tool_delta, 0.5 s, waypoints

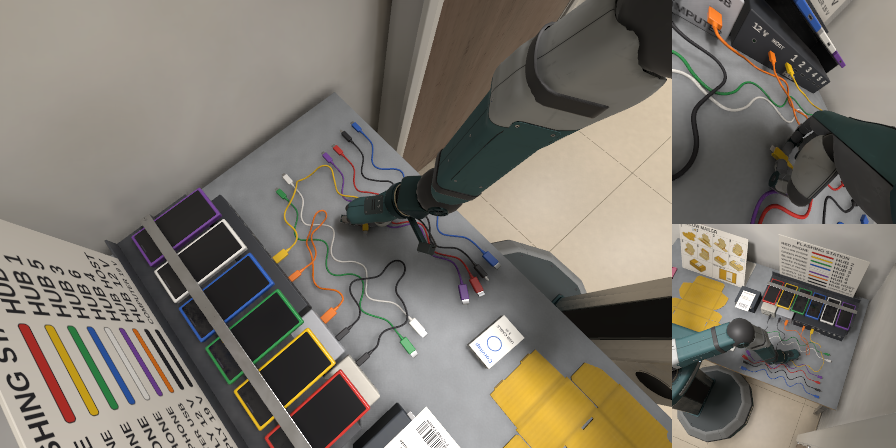R 26 724 237, 1 99 10, -100 0 9, 2, tips 18 34 106, 18 58 107, 6 45 65. Base. Camera 719, -5 95 31, 100 5 0

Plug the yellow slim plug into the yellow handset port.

R500508501497536551498t501502499i501499500m500499501 B500500500
